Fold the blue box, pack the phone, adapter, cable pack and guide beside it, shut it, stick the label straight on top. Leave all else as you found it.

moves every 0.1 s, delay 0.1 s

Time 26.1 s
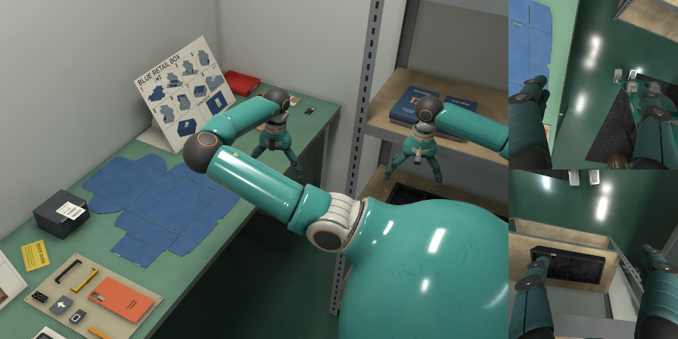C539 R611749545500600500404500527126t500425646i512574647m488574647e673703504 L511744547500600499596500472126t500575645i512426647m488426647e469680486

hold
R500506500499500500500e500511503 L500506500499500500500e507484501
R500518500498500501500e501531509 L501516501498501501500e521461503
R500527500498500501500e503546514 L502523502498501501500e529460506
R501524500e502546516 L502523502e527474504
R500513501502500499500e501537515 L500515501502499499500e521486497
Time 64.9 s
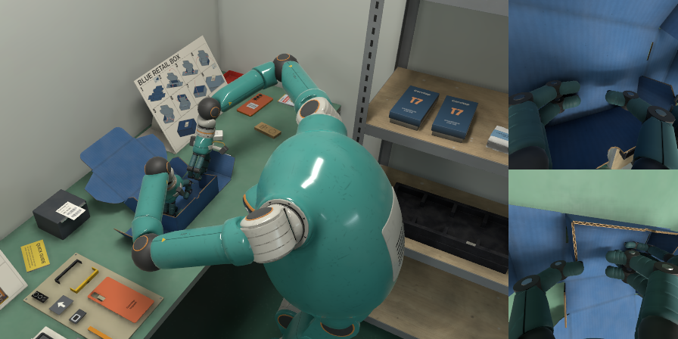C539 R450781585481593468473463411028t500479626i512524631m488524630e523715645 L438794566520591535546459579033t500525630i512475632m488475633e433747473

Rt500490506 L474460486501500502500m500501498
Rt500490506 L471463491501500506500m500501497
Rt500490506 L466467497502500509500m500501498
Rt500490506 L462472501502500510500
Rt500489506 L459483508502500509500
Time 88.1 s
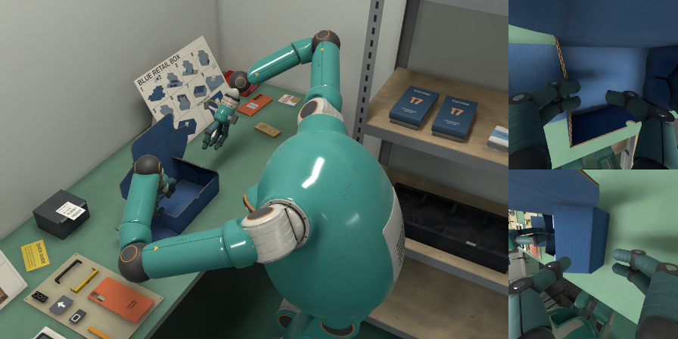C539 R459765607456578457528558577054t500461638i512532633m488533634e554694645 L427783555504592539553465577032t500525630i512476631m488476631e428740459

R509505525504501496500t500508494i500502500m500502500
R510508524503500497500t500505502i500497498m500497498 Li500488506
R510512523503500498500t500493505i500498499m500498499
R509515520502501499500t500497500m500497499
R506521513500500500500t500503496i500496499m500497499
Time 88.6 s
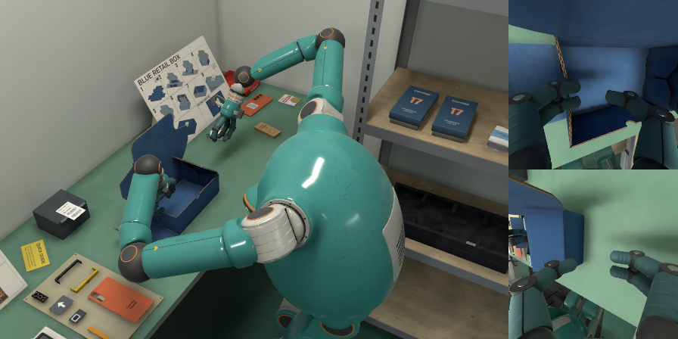C539 R465769620459583463532551580046t500467635i512529630m488530630e558691643 L427783555504592539553465577032t500525630i512476631m488476631e428740459

R502525505498499501500t500514491i500490497m500491497
R499523501497500501500t500501498i500499500m500499500 Li500488505
R499518500498500501500t500499499i500503501m500502501
R499511500
hold
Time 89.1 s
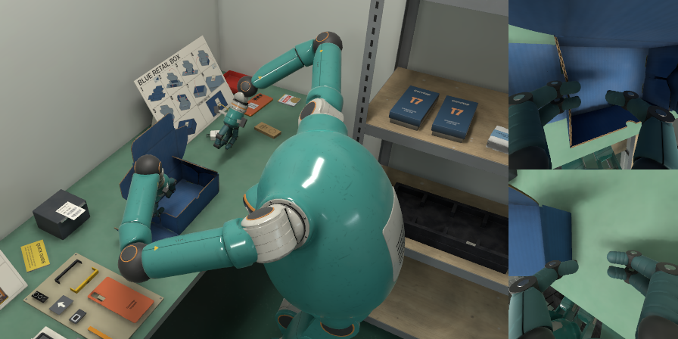C539 R466780622458581460531554578039t500471629i512527630m488527630e556695645 L427783555504592539553465577032t500525630i512476631m488476631e428740459

hold
hold
R489501486498499505500
R478501472496497509500 L500514499
R473503465496497509500 L500510499i500489505
R474505464498498508500 L500506499
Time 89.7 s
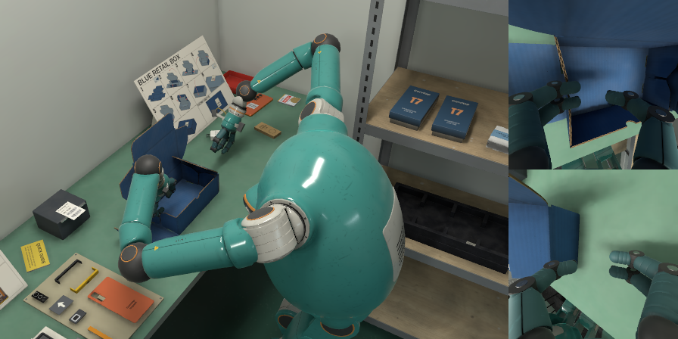C539 R462780616453577457525559577041t500470629i512529630m488529630e554698645 L427783555504592539553465577032t500525630i512476631m488476631e428740459

R477504467502500506500e479509504 L500505499m500497502
R480502471505502503500e478502502
R484501476507502500500e478501501 Li500493503
R490504483510503497500t500499502 Li500495502
R492505487512505496500 Li500496502
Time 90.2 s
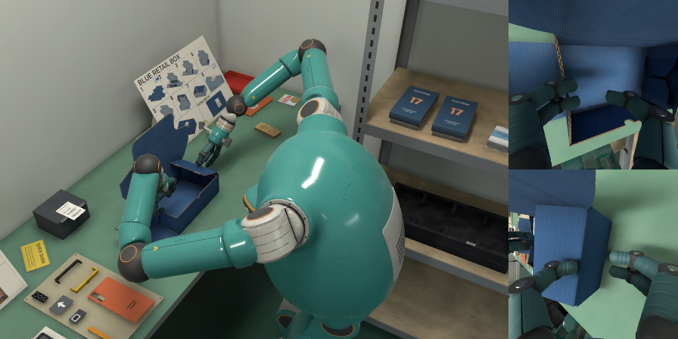C539 R450781599447574460520557580039t500473626i512529630m488529630e543702647 L427782555505592539552464577035t500525630i512472633m488475631e428740459

R491507489513506495500t500495505 Li500497501m500499501
R488509493515507496500t500497503 Li500497501
R487512496516507496500 Li500498501
R489513500516507496500 Li500498501m500498501
R493512503515507495500t500497501i500496500m500496500 Li500499501
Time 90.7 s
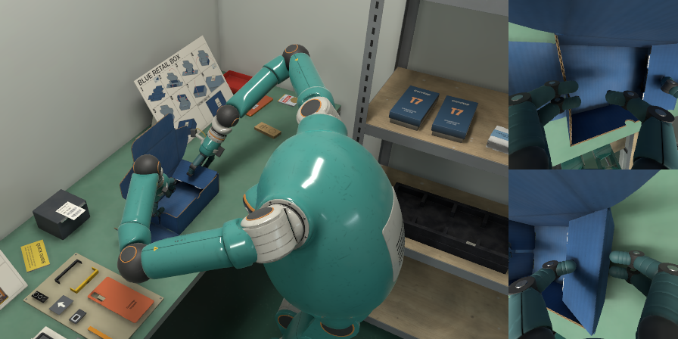C539 R445784594450585485532534589044t500468631i512529630m488529630e529708646 L427782555505592539552464577033t500525630i512473632m488476631e428740459

R496511505513507496500t500498500i500495500m500495500e474508494
R498512508511506496500 Li500499501m500498501
R500514509509505496500t500503500i500500501m500500501 Li500499500
R500515509508504497500t500508500i500498499m500498499 Li500499500m500497501
R500517510508504497500 Li500500499
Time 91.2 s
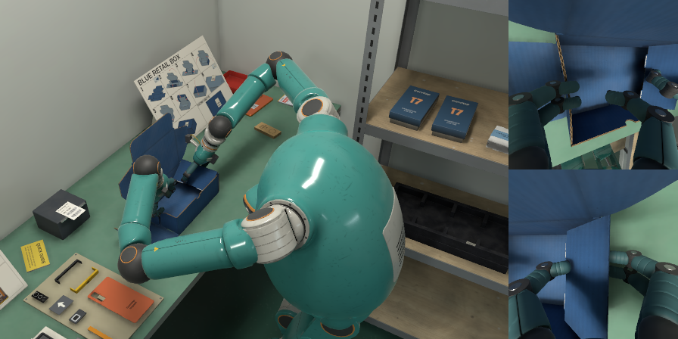C539 R443787595453588508542514590047t500462628i512526631m488525631e517712643 L427782555505592540552464577032t500525630i512474632m488477631e428741459

R501518512508504497500
R501519513507504497500
R501520514506504497500 Li500501500
R501521514506503497500 Lm500495502
R501522514507503497500
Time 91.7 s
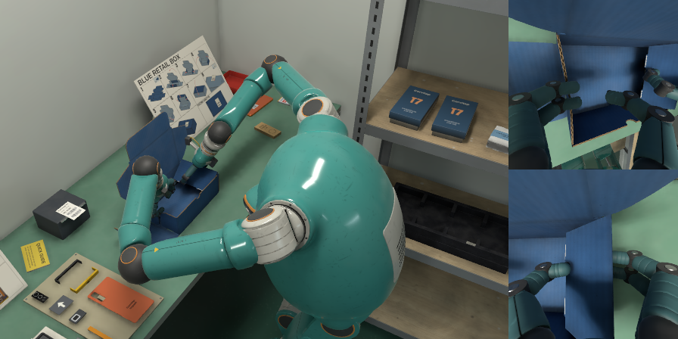C539 R442788594453587516545508589047t500462625i512527630m488526630e514714642 L427782555506592540552463577031t500525630i512475631m488478630e428741459

R501522515507504497500
R498502502499500500500 L498502502500500500500m500494503
hold
R498504504501500499500
R500505503
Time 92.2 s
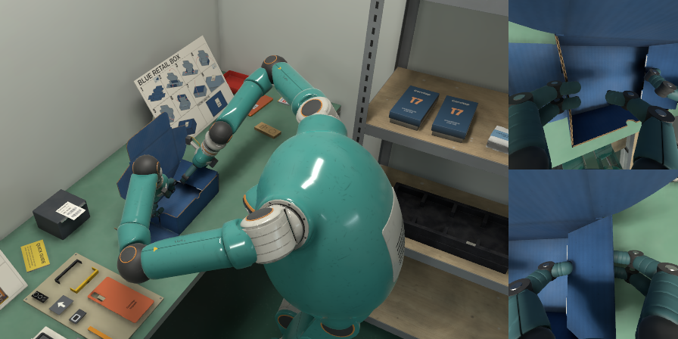C539 R442787594451586515545510589046t500465627i512528631m488528631e514714642 L427782555505592539553464577032t500525630i512476630m488475631e428741459

L499502500
Lm500498501
Lm500499501
hold
Lm500500501
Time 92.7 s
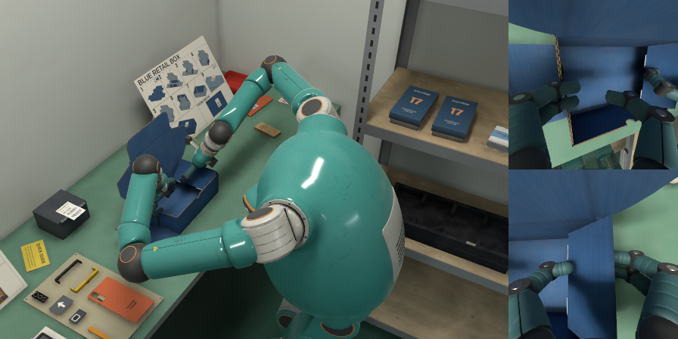C539 R442787594451585516545509589046t500465628i512529631m488528631e514714642 L427782555505592540553464577033t500525630i512476631m488474632e428740459

R500505503500500498500t500503501i500497499m500496499
R501503502496498499500t500501500i500499500m500499500 L499502501m500501500
R503500501491495499500t500499501i500501500m500501500 L499501501
R504497500489494499500 L499500501
R504495498488494500500 L500499500
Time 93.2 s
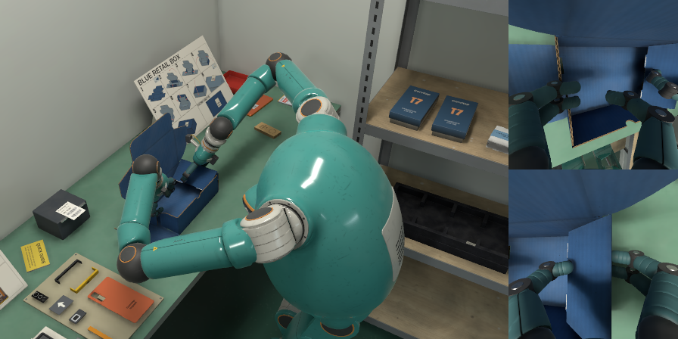C539 R442786594451587506540517590047t500465629i512529631m488529631e518713644 L427782555505592540553464577032t500525630i512476631m488475631e428740459

R504495497489495501500m500501500
R503495498491496501500
R502497499494497500500 Lm500501499
hold
hold
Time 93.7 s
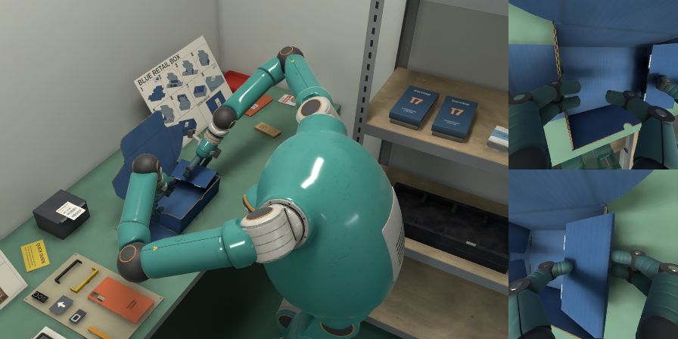C539 R444783593450586488533531589050t500464629i512531631m488530632e527708646 L427781555505592540553464577032t500525630i512476630m488476631e428740459

hold
hold
Rm500499499
R500502500
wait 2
R500502500501500500500t500502501i500499499m500499499
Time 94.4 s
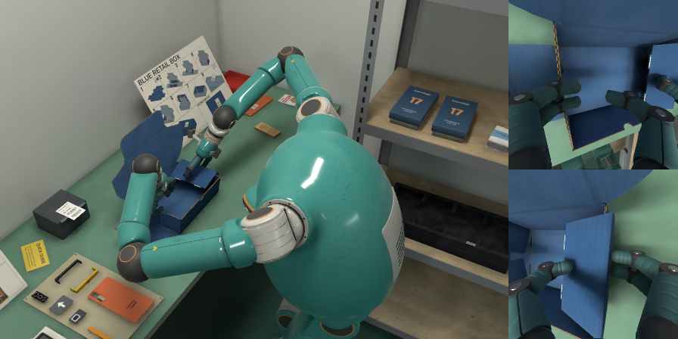C539 R444784593450586488533531589049t500464629i512531631m488530631e527708646 L427781555505592540553464577031t500525630i512477630m488476631e428740459

R500505501504502499500t500507500i500496498m500496498 L499503500i500498501
R499509503506503497500t500506500m500497499 L499504500
R498511505507503497500i500497499
R499513507508504497500i500498500
R498512508509505497500t500505500i500498500m500498500 L499503502
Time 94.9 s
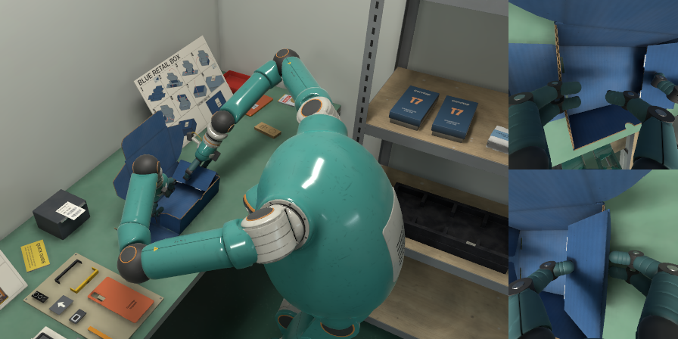C539 R444786594452588497537523590044t500467629i512528630m488527630e524710645 L427782555505592540553464577031t500525630i512477630m488476631e428740458

R498509507510505497500e482505495
R498509506509504498500t500505499i500497500m500497500 Li500497502
R499510507508504498500i500498500m500498500
R500510508507504498500
R500510509506503499500 Li500497502
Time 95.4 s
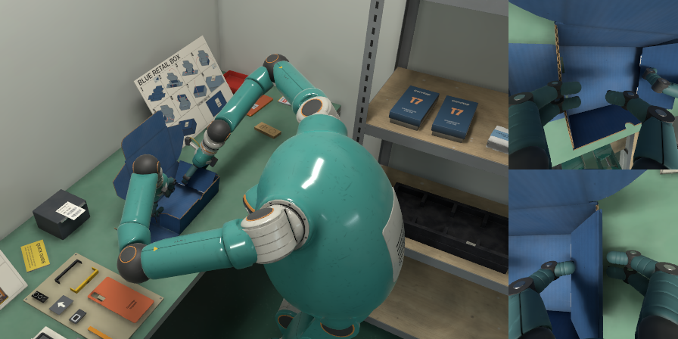C539 R443789595455588513544509589040t500468628i512525630m488525630e516713643 L427782555505592540553464577031t500525630i512477630m488476631e428740459

R501511510505503499500
R502512510505503499500t500505501
R501513510505502499500 Li500497502
R502513510505502499500
R502512510505503499500
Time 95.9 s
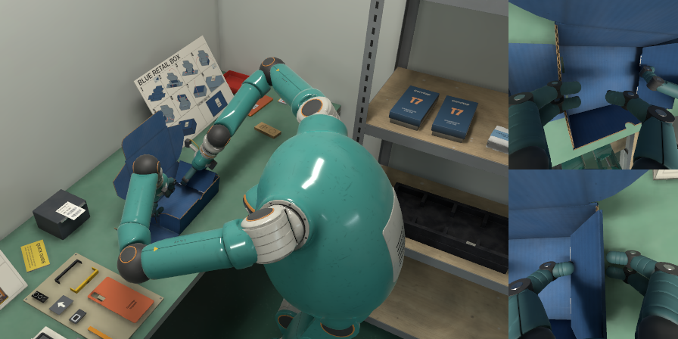C539 R442791596454586520546505589041t500466626i512525630m488524630e513716642 L427782555505592540553464577031t500525630i512477631m488476631e428740459

hold
R502511510504502498500
hold
Li500497502
hold
hold
Li500496502
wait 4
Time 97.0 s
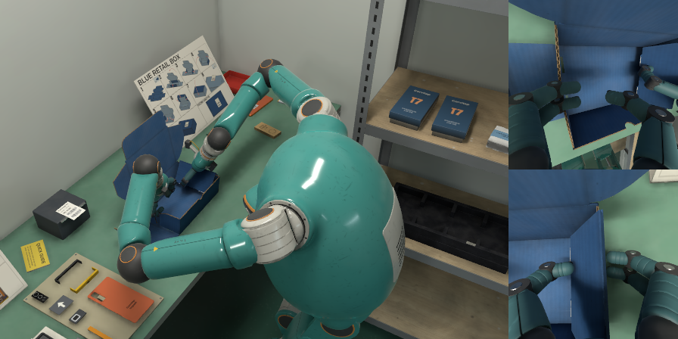C539 R442791596453585523547503588041t500466626i512525630m488524630e511717641 L427782555505592540553464577032t500525630i512476631m488476631e428740459

hold
hold
Li500497501
hold
hold
hold
hold
Lm500500501
hold
Li500498501
hold
hold
Lm500500499
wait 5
Li500499502
hold
hold
hold
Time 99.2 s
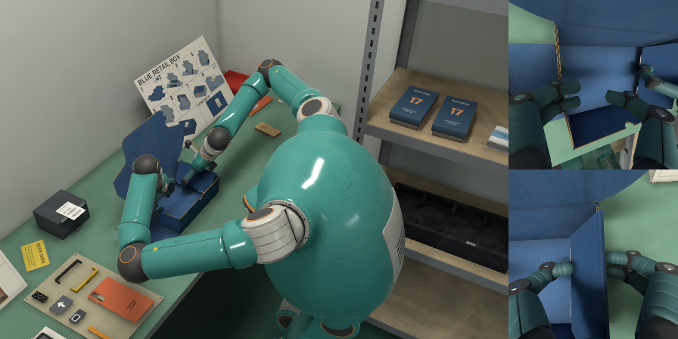C539 R442791596453585523547503588041t500466626i512525630m488524630e511717641 L427782555505592540553464577031t500525630i512477631m488476631e428740459

hold
Li500497501
hold
hold
Li500497501
hold
Li500497501
hold
Li500497501
hold
hold
Lm500501500
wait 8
Lm500499500
hold
hold
hold
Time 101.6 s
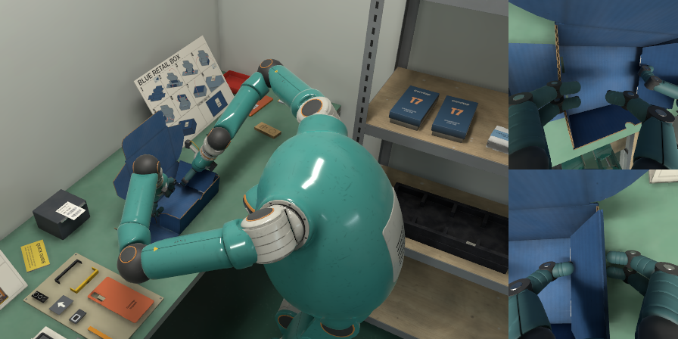C539 R442791596453585523547503588041t500466626i512525630m488524630e511717641 L427782555505592540553464577032t500525630i512476631m488476631e428740459

hold
hold
hold
hold
Lm500501501
hold
R503511510 Li500498502m500501500
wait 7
Li500497501
hold
hold
hold
Lm500499499
hold
hold
hold
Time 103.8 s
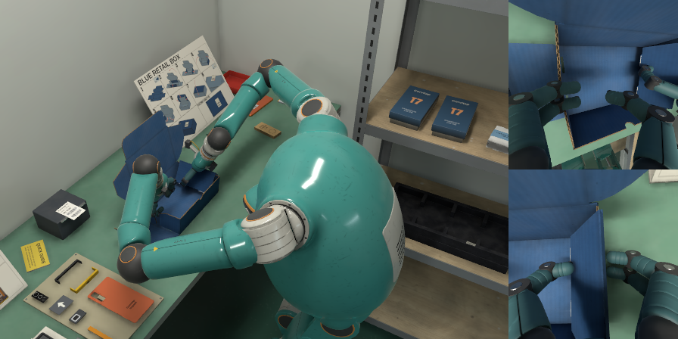C539 R442791596453585523547503588041t500466626i512525630m488524630e511717641 L427782555505592540553464577032t500525630i512476631m488476630e428740459

hold
hold
Lm500501501
hold
hold
hold
Li500498501
hold
hold
hold
hold
hold
hold
Lm500500499
hold
hold
hold
hold
hold
hold
Lm500500501
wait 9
Lm500501499
hold
hold
hold
hold
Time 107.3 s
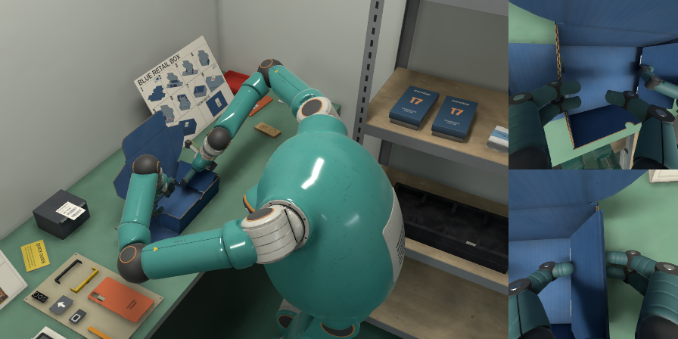C539 R442791596453585523547503588041t500466626i512525630m488524630e511717641 L427782555505592540553464577031t500525630i512476631m488476630e428740459

hold
Lm500499500
hold
hold
Lm500500501
hold
hold
hold
hold
hold
hold
hold
Lm500500499
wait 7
Lm500501501
hold
hold
hold
hold
hold
